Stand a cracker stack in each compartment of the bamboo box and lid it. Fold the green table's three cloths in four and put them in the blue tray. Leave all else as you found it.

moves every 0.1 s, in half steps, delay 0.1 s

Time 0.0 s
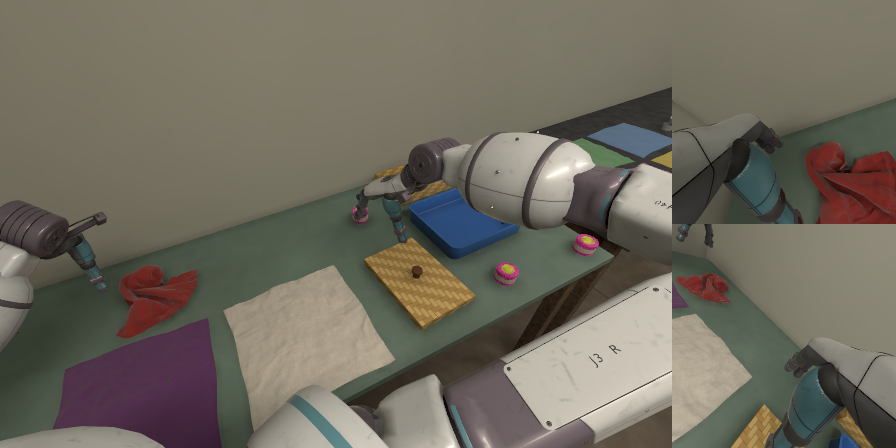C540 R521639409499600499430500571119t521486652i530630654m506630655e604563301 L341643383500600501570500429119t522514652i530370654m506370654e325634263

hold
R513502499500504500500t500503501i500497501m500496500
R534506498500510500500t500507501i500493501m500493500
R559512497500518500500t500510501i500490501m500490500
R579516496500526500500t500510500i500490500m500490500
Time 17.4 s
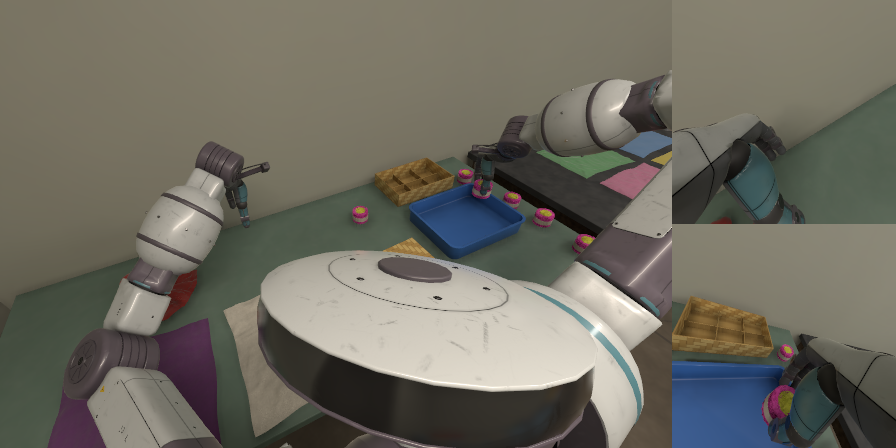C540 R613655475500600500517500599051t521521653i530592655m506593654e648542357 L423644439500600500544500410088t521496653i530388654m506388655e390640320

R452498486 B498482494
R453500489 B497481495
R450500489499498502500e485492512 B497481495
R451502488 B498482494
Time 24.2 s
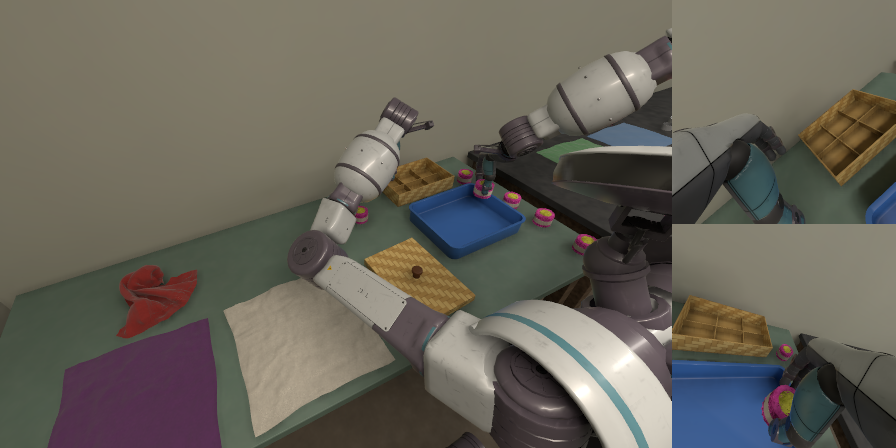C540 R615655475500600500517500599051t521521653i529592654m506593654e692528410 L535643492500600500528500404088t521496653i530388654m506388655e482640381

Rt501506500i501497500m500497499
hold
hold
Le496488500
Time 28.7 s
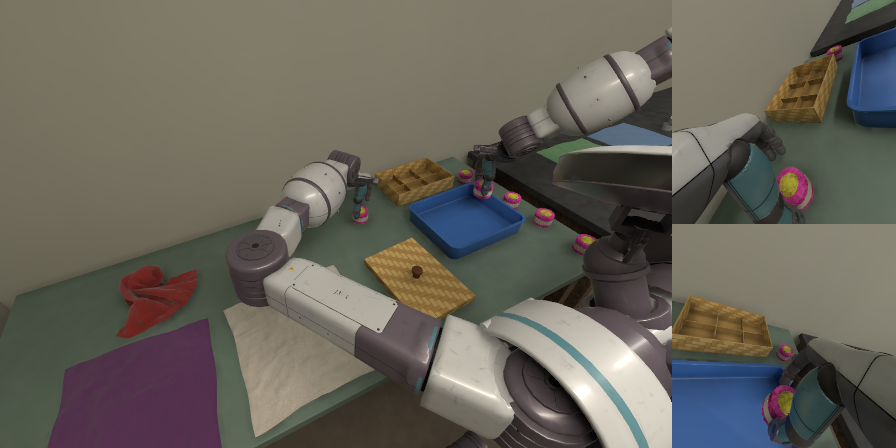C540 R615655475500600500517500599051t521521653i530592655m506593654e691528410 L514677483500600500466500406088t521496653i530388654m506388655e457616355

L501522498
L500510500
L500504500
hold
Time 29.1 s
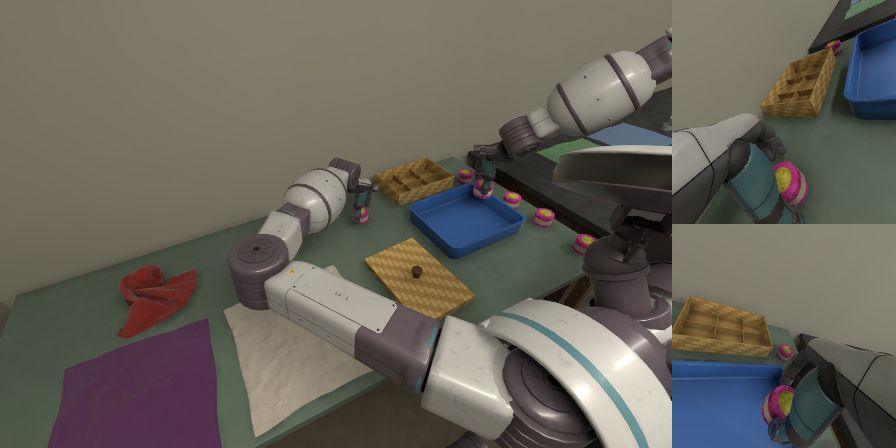C540 R615655475500600500517500599051t521521653i530592655m506593654e691528410 L514682483500600500466500406088t521496653i530388654m506388655e457618355

hold
Lt500497500i500504500m500503500
Lt500496500i500505500m500505500
Lt500496500i500505500m500505500
Lt500496500i500505500m500505500
Lt500496500i500505500m500505500
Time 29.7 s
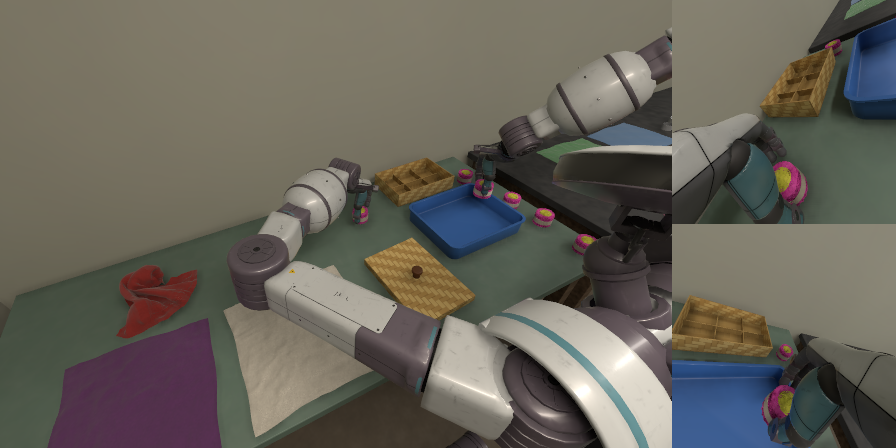C540 R615655475500600500517500599051t521521653i530592655m506593654e691528410 L514682483500600500466500406078t521492653i530394654m506393655e457618355

Lt500496500i500505500m500505500
Lt500496500i500505500m500505500
Lt500496500i500505500m500505500
Lt500496500i500505500m500505500
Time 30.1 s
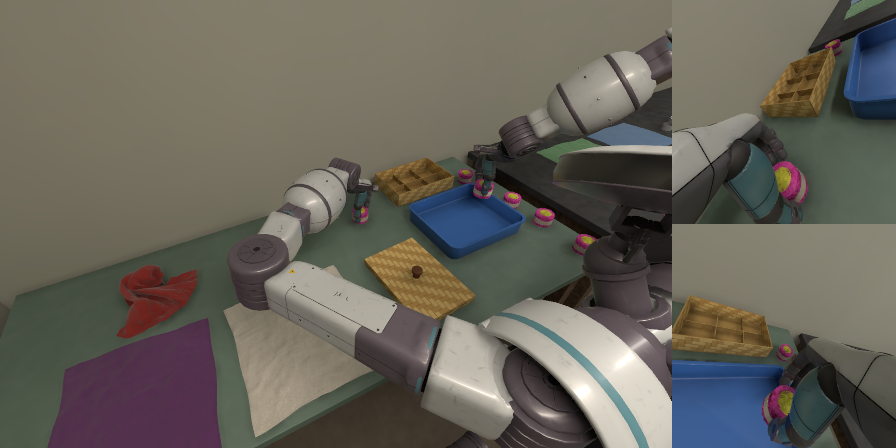C540 R615655475500600500517500599051t521521653i530592655m506593654e691528410 L514682483500600500466500406068t521488653i530400654m506399655e457618355

Lt500496500i500505500m500505500
Lt500496500i500505500m500505500
Lt500496500i500505500m500505500
Lt500496500i500505500m500505500
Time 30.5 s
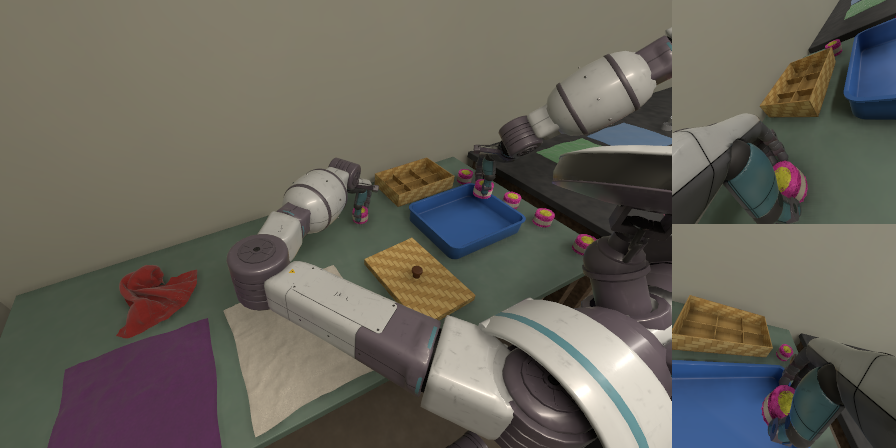C540 R615655475500600500517500599051t521521653i530592655m506593654e691528410 L514682483500600500466500406057t521483653i530406655m506405655e457618355

Lt500495500i500505500m500505500
Lt500501500i500499500m500505500
Lt500497500i500501500m500500499
Lt500493499i500503499m500500499
Lt500492499
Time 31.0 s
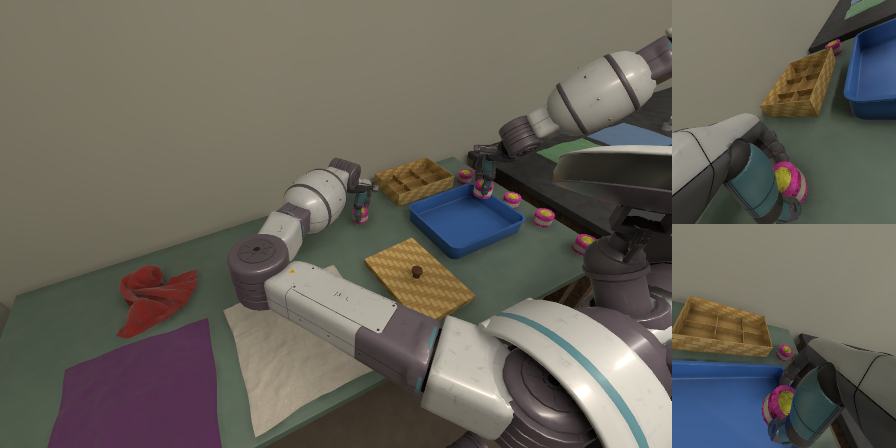C540 R615655475500600500517500599051t521521653i530592655m506593654e691528410 L514682483500600500466500406053t521483654i530409655m506410655e457618355

Lt500493499i500504499m500503499
Li500505500
hold
Lm500503500
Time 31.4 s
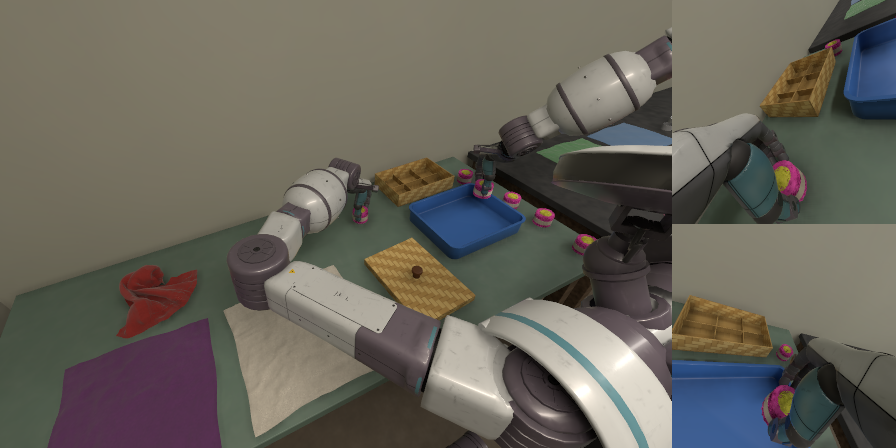C540 R615655475500600500517500599051t521521653i530592655m506593654e691528410 L514682483500600500466500406051t521481653i530409654m506409654e457618355

hold
L500490500
L500470500
L500444500
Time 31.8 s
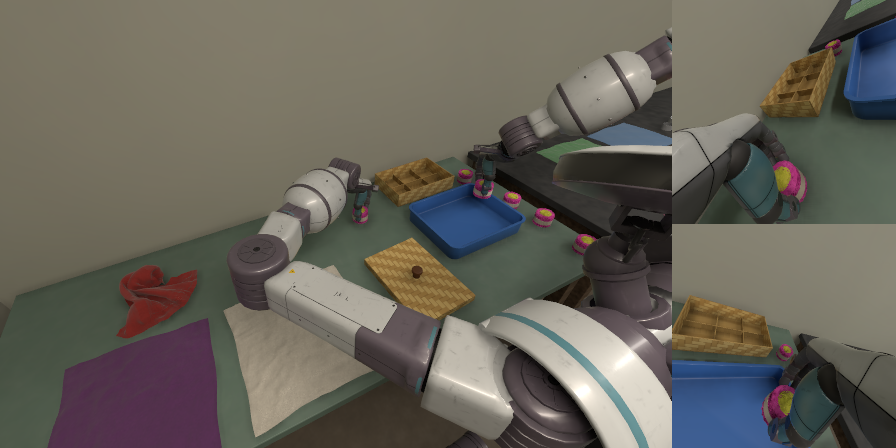C540 R615655475500600500517500599051t521521653i530592655m506593654e691528410 L514682483500600500466500406051t521481653i530410655m506409655e457618355

L500422500e499462497
L510418506e506460509
L528424520e519462529
L550450537e532474547
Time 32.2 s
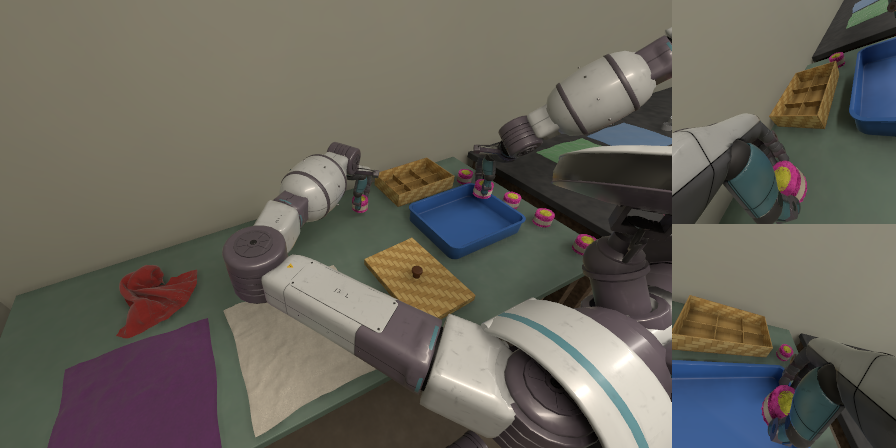C540 R614655475500600500517500599051t521521653i530592655m506593654e691528410 L514667483500600501467501406051t521481653i530410655m506409655e457611355

L562476552e541482558
L571496555e549492567
L573500556500500500500e552498567
L573498556e554500563
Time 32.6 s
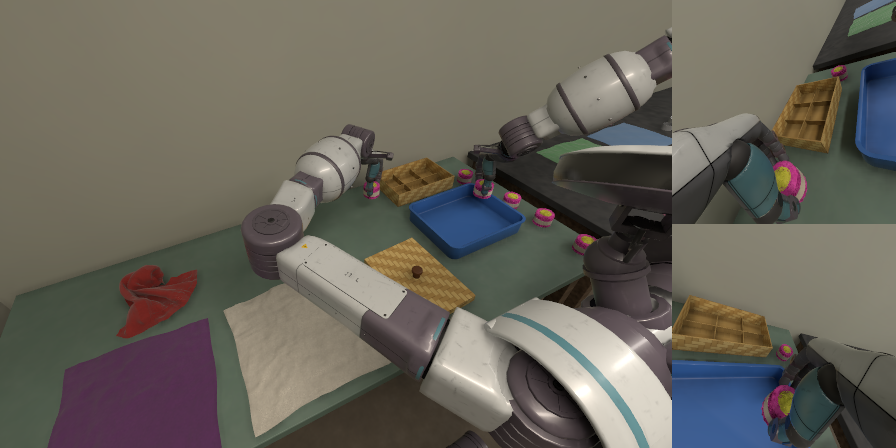C540 R615655476500600500517500599051t521521653i530592655m506593654e691528410 L527661493500600500466500406051t521481653i530410655m506409655e465607366

L573498556e559498564
L573498556e561496561
L573502556e565498561
L571502555e566498557
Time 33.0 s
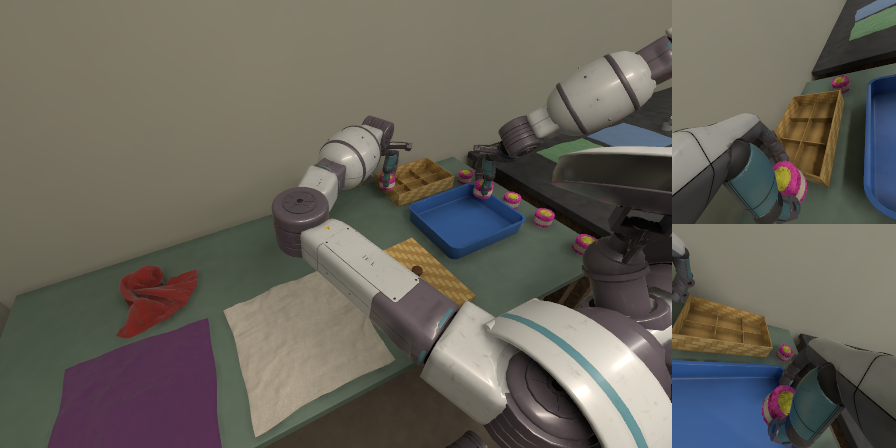C540 R615655475500600500517500599051t521521653i530592655m506593654e691528410 L542660505500600499466500406051t521481653i530410655m506409655e478607380

L569504552e565500551
L553510539
L531520522
L511522509
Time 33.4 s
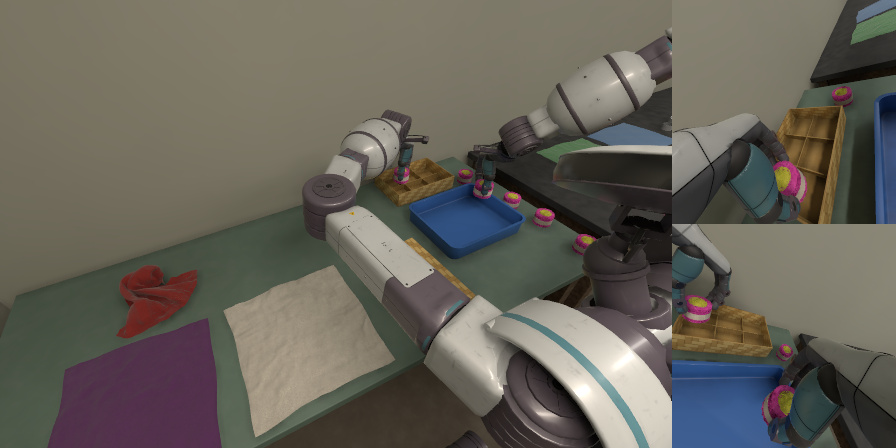C540 R615655476500600500517500599051t521521653i530592655m506593654e691528410 L556661515500600499466499406051t521481653i530410655m506409655e491607391

L501512503
hold
hold
hold
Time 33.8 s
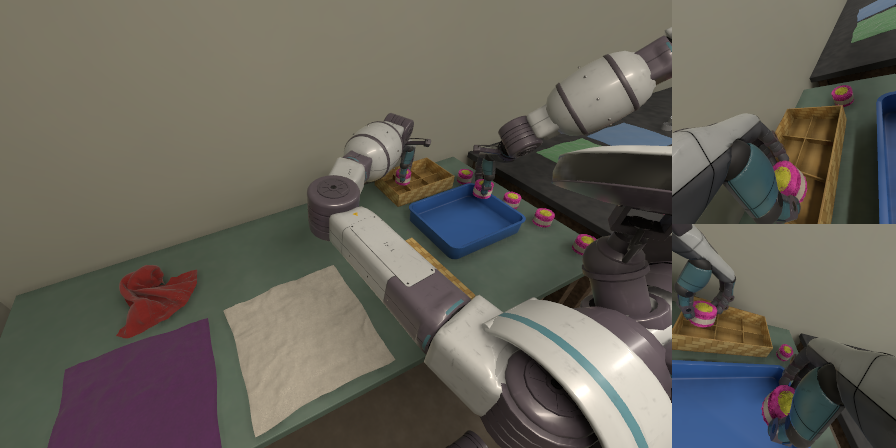C540 R614655475500600500517500599051t521521653i530592655m506593654e691528410 L558664516500600500466500406051t521481653i530410655m506409655e492609392

L500508500
L498520499
L499530497
L501536498
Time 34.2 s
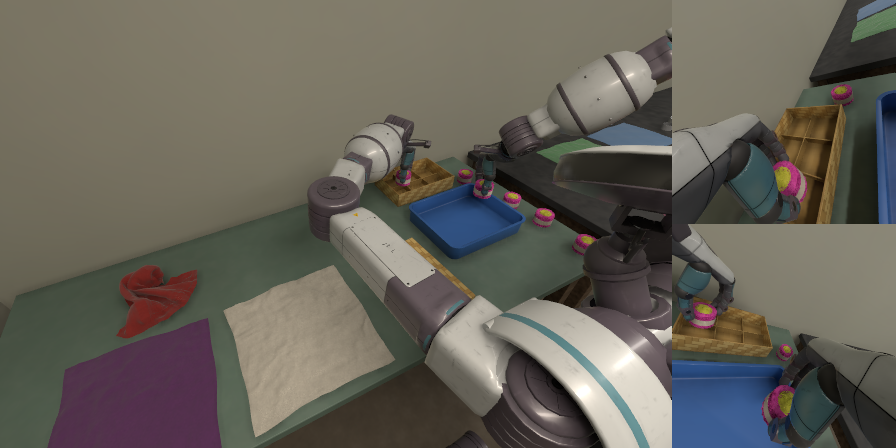C540 R615655475500600500517500599051t521521653i530592655m506593654e691528410 L558666516500600500466500406051t521481653i530410655m506409655e492610392

L501538498e501514503
L501540498e498514499
L501538498e498518499
L501536498t501493500i500504499e500518500
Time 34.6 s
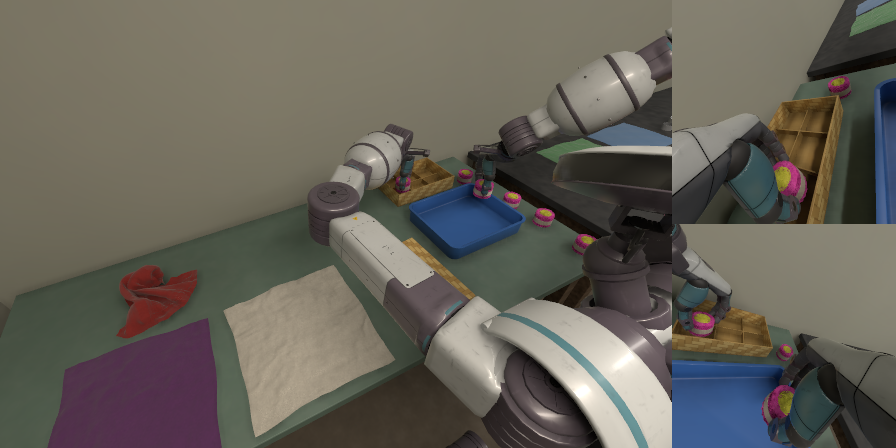C540 R615655475500600500517500599051t521521653i530592655m506593654e691528410 L558674516500600500466500406051t521481653i530410655m506409655e492614392

L500526500
L500518500
hold
L501504498
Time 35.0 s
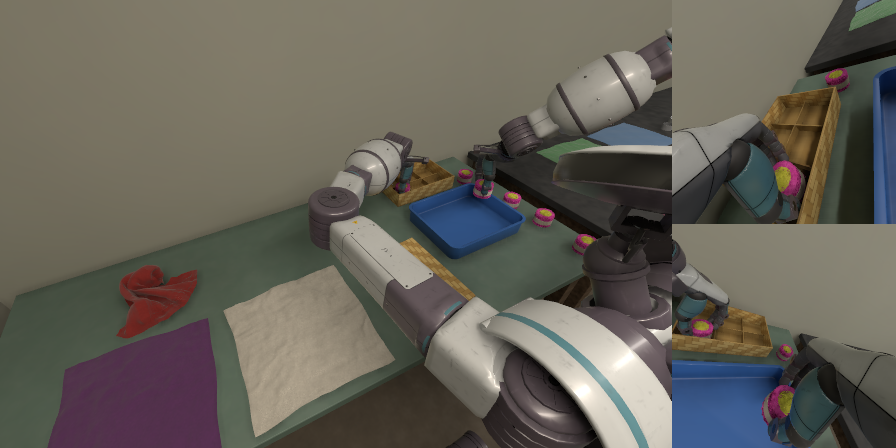C540 R615655475500600500517500599051t521521653i530592655m506593654e691528410 L558680516500600500466500406051t521481653i530410655m506409655e492617392

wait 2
Lt501495500i500503500m500502500
Lt500498500i500501500m500501500
Lt500501500i500499500m500499500
Rt501507499i499497500m501498500
Lt500501500i500499500m500499500
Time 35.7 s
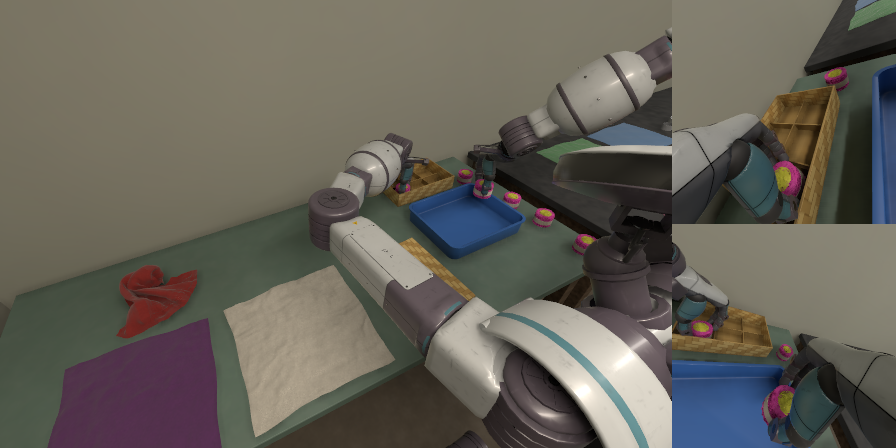C540 R615655475500600500517500599051t521521653i530592655m506593654e691528410 L558681516500600500466500406053t522482654i530409655m506409655e492617392

Lt500501500i500499500m500499500
Lt500503500i500497500m500497500
Lt500505500i500493500m500493500
hold
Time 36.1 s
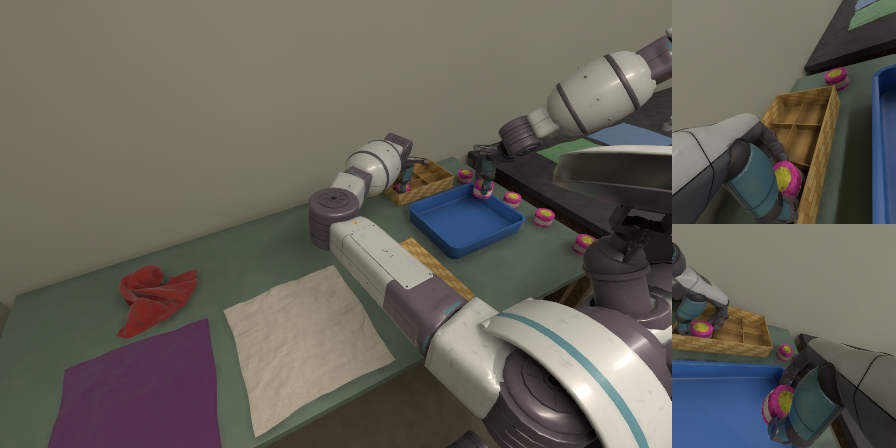C540 R615655475500600500517500599051t522522653i529592655m506593655e691528410 L558681516500600500466500406056t521483654i530407655m506407655e492617392

hold
Lt500502500
Lt500501499
hold
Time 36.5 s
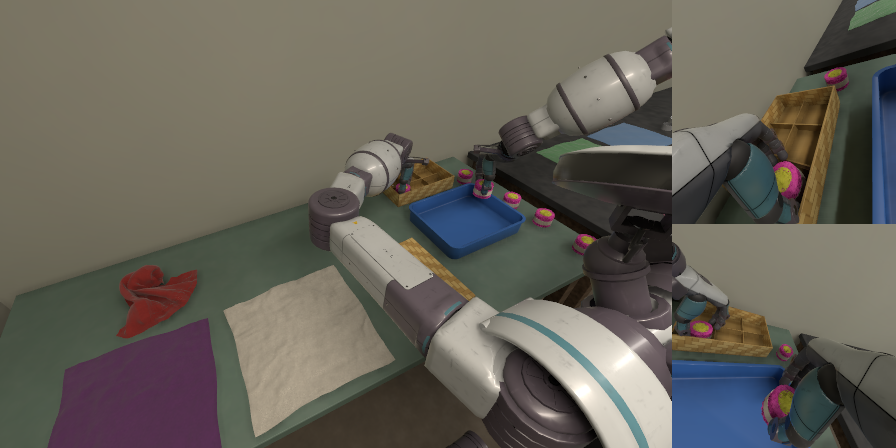C540 R615655475500600500517500599051t522522653i529592655m506593655e691528410 L558681516500600500466500406066t521487654i530401655m506401655e492617392

Lt500500499
Lt500499500
L500496500
L500478500t500498501
L500454500
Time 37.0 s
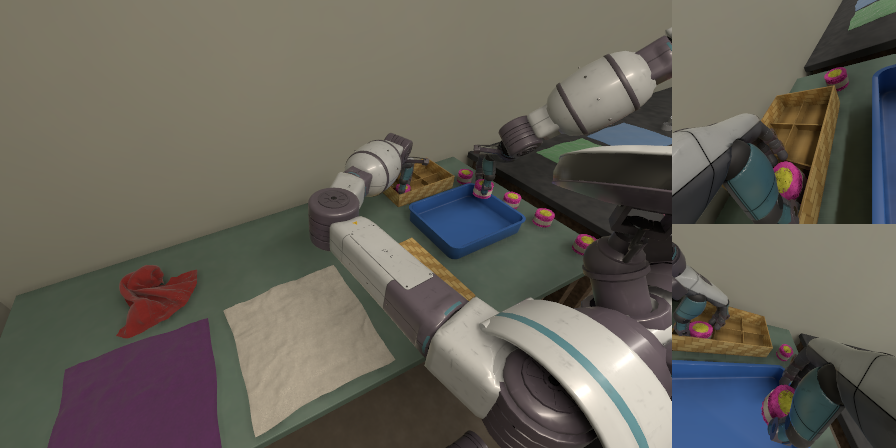C540 R615655475500600500517500599051t522522653i529592655m506593655e691528410 L558680516500600500466500406065t521487653i530401655m506401655e492617392

L498426499t500497500e498460499
L497410493500502500500e494450494
L487414472500504500500e475456479
R499500502500498500500 L473434449500508500500e453468463
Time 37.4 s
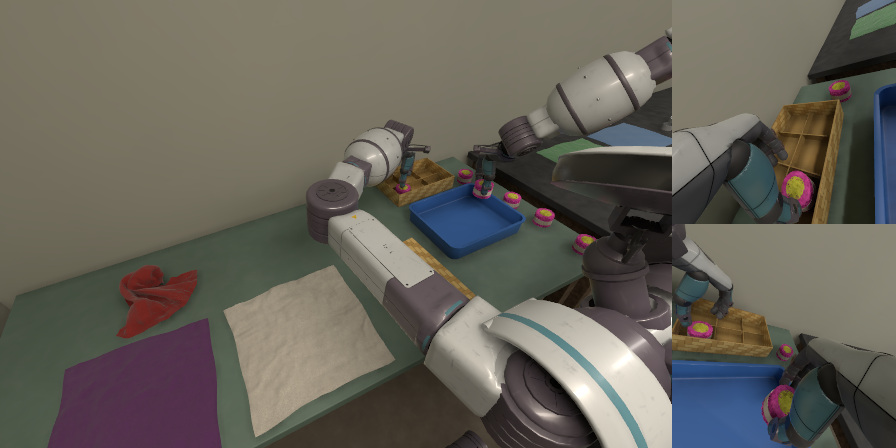C540 R615655476500600500517500599051t522522653i529592655m506593655e691528410 L558667515500600500466500406062t521484653i530401655m506401655e491610391

R494500510500492500500e522522514 L458462428498512499500e433484445
R489502521500484500500e545544526 L452482415498514499500e425496435
R486504536500476500500e554558535 L452494412498514499500e424504430
R484506547500468500500e554566537 L453498410498516499500e429506429
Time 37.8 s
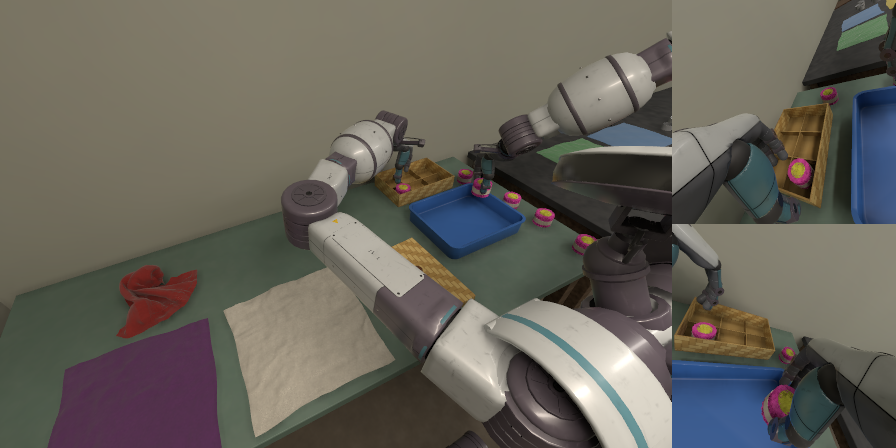C540 R613655478500600500511500599051t522522653i529592655m506593655e696532412 L550657501500600501459501409062t521483653i530401655m506401655e479605380

R479504551500464500500e553568536 L453498410498516499500
R479504551502464501500e545566534 L451496409498514499500
R479506551502464501500e528552527 L451496409496514500500
R479506551502464501500 L454496409496516500500
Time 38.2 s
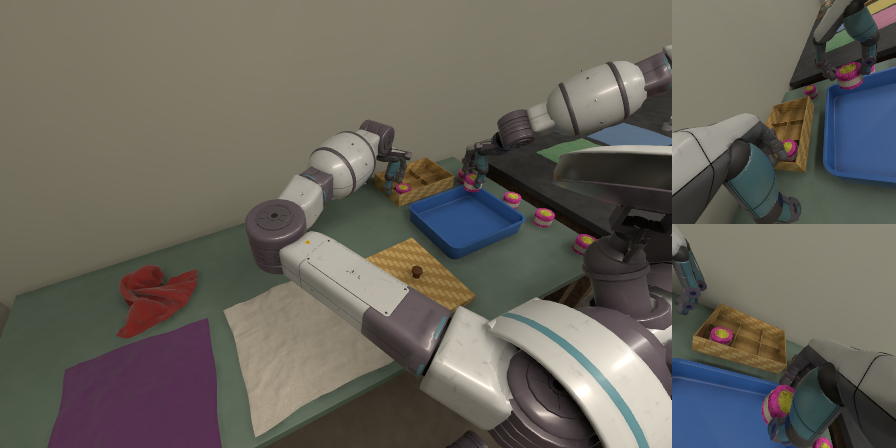C540 R609656488501600500486500599051t522522653i529592655m507593655e706546420 L541656483500600502450501414062t521483653i530401655m506401655e464606364

R478506550499464502500 L462498407498516499500
R478504550499464502500 L473500404498518499500
R479504551500464500500 L494500401498520499500e465504432
R479504551502464501500 L516504401497522501500e471504441
